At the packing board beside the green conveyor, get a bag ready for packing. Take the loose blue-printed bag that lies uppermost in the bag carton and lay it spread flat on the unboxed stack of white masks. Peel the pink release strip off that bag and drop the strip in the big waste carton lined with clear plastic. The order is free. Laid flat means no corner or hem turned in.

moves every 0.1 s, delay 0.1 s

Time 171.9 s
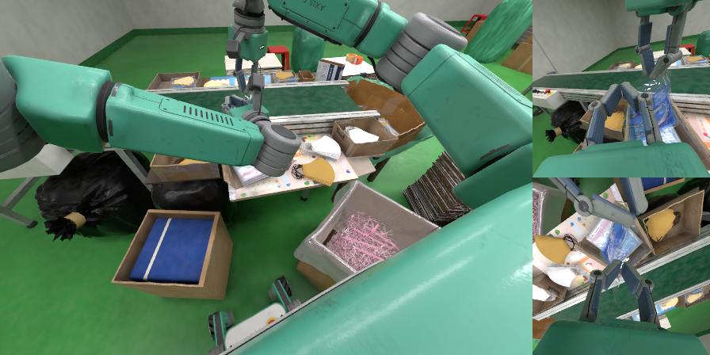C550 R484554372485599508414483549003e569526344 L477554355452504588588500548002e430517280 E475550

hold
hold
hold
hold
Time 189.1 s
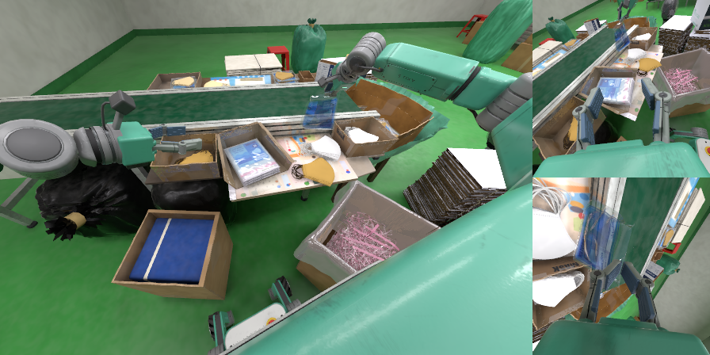C550 R559580425486574565484433573003e622542325 L454562330566538565571500429061e365504240 E475550

R503510512501495501500
R503511512501495501500
R502512509500495500500
R501513506500496500500
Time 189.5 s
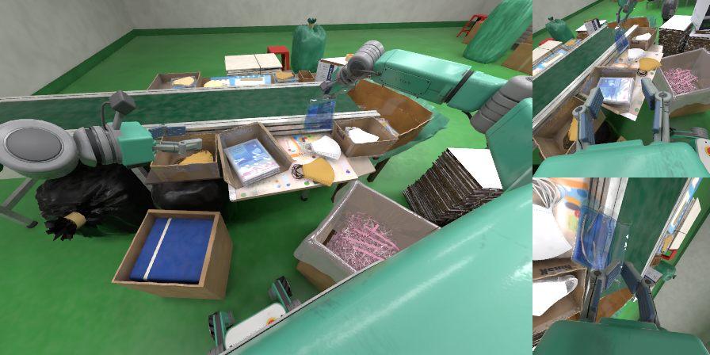C550 R560585430481574564480433572003e620543326 L454562330566538565571500429061e365504239 E475550

R501514503e495509503
R501514501e495510503
R501513499
R501512497501500500500
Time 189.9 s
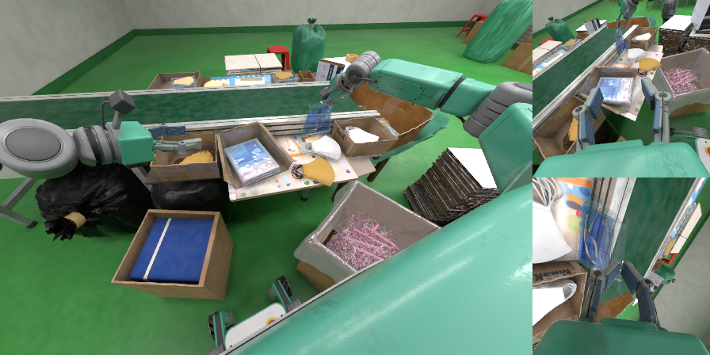C550 R561592431480574564479433571003e620546327 L454562330566538565571500429061e365504239 E475550

R501511492502500500500
R501509487502501500500
R502505484503501501500
R502502482503501501500
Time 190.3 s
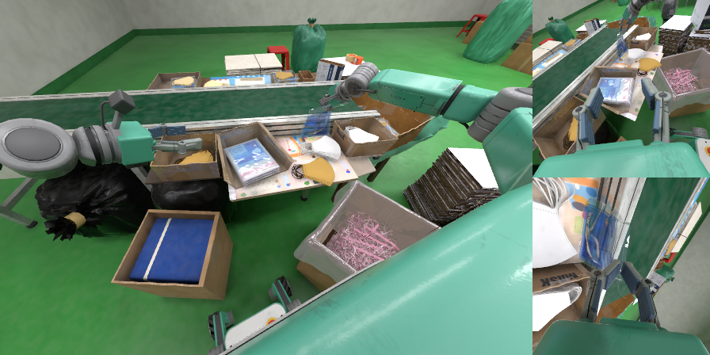C550 R561597427480572566480431569003e623547324 L454562330566538565571500429061e365504239 E475550

R502502482503501501500
R502501482504501501500
R502503481504502501500
R502505480504502501500
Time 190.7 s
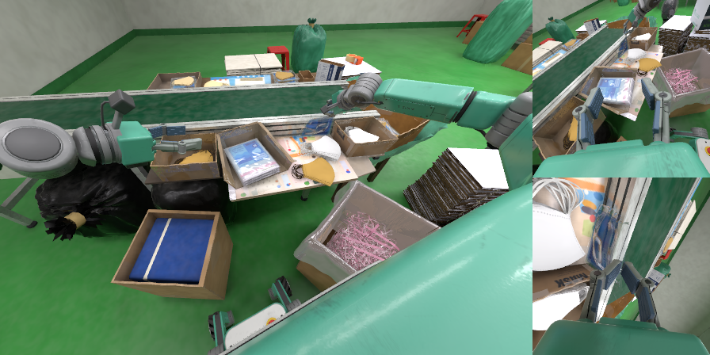C550 R563598420481568571482427566003e629547319 L454562330566538565571500429061e365504239 E475550

R502506479504501501500
R503507479504501501500
R503508480504502501500
R502509480504502501500
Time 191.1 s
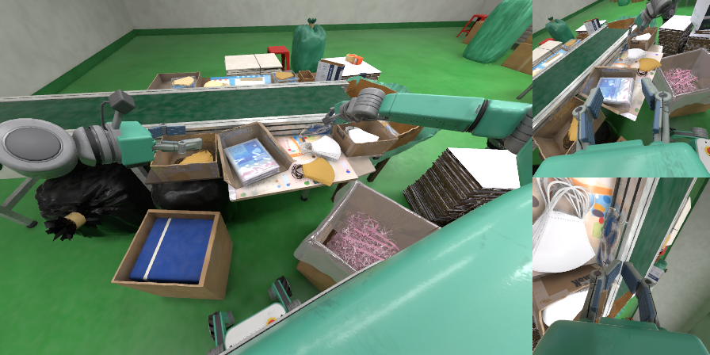C550 R564602411481564575485423562003e634547314 L454562330566537565571500429061e365504239 E475550

R502510481504502501500
R502511481504502501500
R502512481505502501500
R502512482505501501500
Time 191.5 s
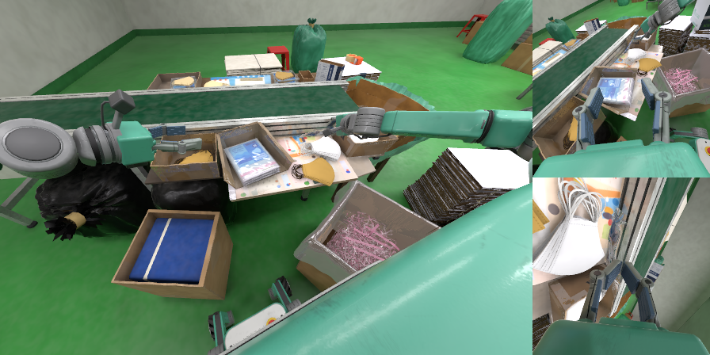C550 R565608404483558579488419557003e637547310 L454562330566537565571500429061e365504239 E475550

R502512483504501501500
R502513483504502501500
R502514484504502501500
R502515485504501500500
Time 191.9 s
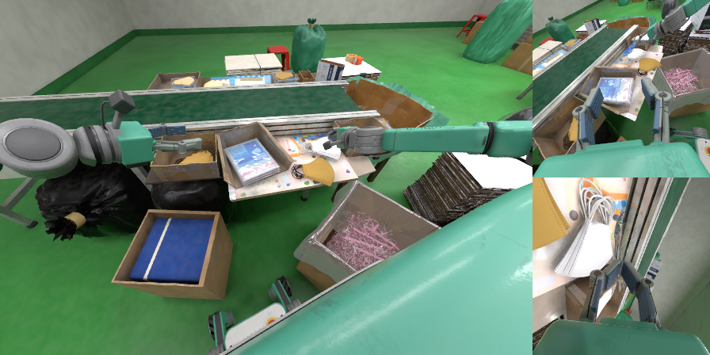C550 R566614397484553583490415552003e638549308 L454562330566538565571500429061e365504240 E475550

R502515486503501500500
R501515486503501501500e500511497
R501515487503500501500e499510498
R502515488502500500500e499508499
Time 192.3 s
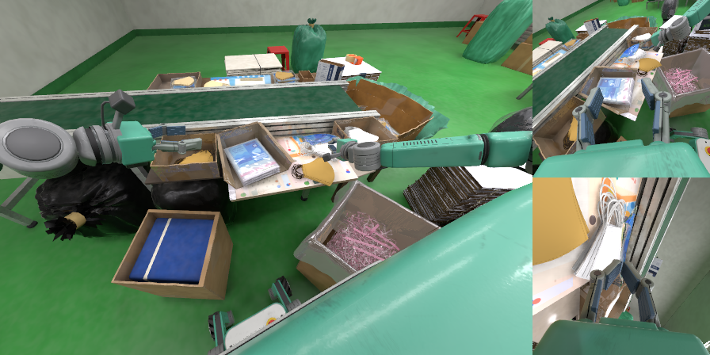C550 R567622391484549585491413549003e638552307 L454562330566538565571500429061e365504240 E475550

R502513491502500500500
R501514492
R501513492501500500500
R501511493501501500500
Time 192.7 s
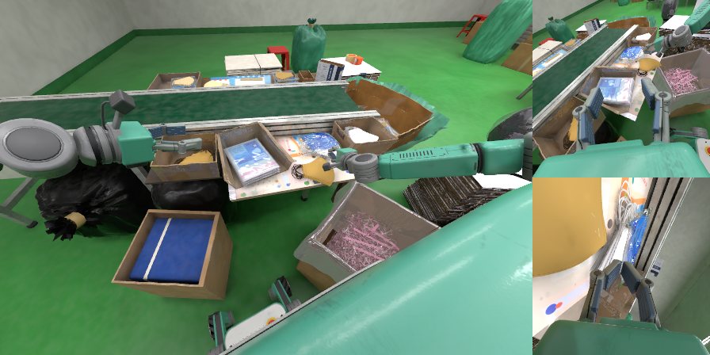C550 R567629388484548586491412547003e638555307 L454562330566538565571500429061e365504240 E475550

R501508495
R500505496501500500500
R500502497
hold
